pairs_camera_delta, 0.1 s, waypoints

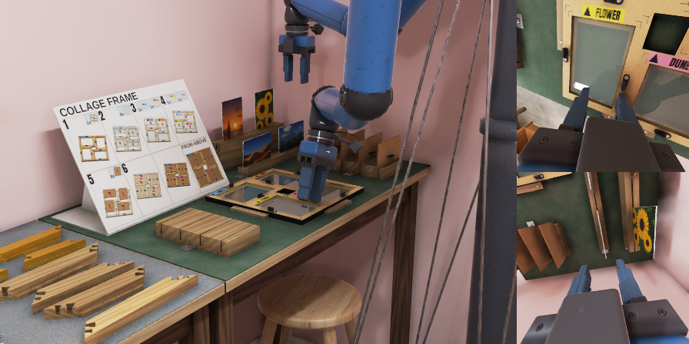R 109 -269 2145, 0 95 30, -80 -18 57, 43. L 120 54 1751, -19 98 2, 56 10 82, 44. Base. Camera 614, -1 -95 -30

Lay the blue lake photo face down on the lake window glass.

R: position x=+0 y=+0 z=-1 rotation rx=-0.1 ry=+0.4 rz=+0.0 | L: position x=-1 y=-12 z=-5 rotation rx=-0.1 ry=-0.4 rz=-0.1 | base forward=+0 left=+1 turn_left=+0.0
